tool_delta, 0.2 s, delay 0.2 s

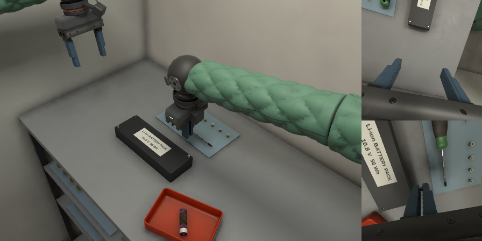R 41 613 635, 6 99 12, 70 -12 70, 6. L -237 469 777, 15 98 -14, -69 0 -72, 74. Base. Camera 698, 2 67 74, 100 -4 0

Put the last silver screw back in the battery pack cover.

R465406491514496500494 L499500501
